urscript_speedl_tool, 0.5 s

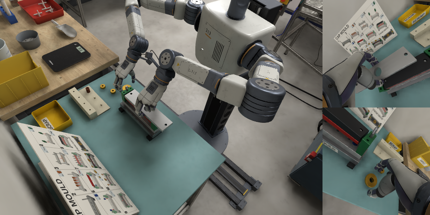R -144 818 769, 0 100 0, -74 0 -68, 72, tips 15 3 124, 24 90 126, 6 90 126, -10 40 66, -21 39 60. L -25 686 521, 1 100 0, 72 0 69, 50, tips 15 -13 124, 24 -78 125, 7 -78 125, -10 -42 56, -22 -42 51. Base. Camera 1709, 4 79 61, 100 -5 0

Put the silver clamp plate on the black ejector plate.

speedl(in_tool([0.000, 0.000, 0.000, 0.00, 0.00, 0.00]), a=5) # right
rq_move(64) # right
set_thumb([0.000, 0.000, 0.000]) # right
set_index([0.000, 0.000, 0.000]) # right
set_middle([0.000, 0.000, 0.000]) # right
set_ring([0.000, 0.000, 0.000]) # right
set_little([0.000, 0.000, 0.000]) # right
speedl(in_tool([0.112, 0.043, 0.002, 0.01, -0.01, 0.03]), a=5) # left
rq_move(160) # left
set_thumb([0.000, 0.000, 0.000]) # left
set_index([0.000, 0.000, 0.000]) # left
set_middle([0.000, 0.000, 0.000]) # left
set_ring([0.000, 0.000, 0.000]) # left
set_little([0.000, 0.000, 0.000]) # left
set_base([0.000, 0.000, 0.000])
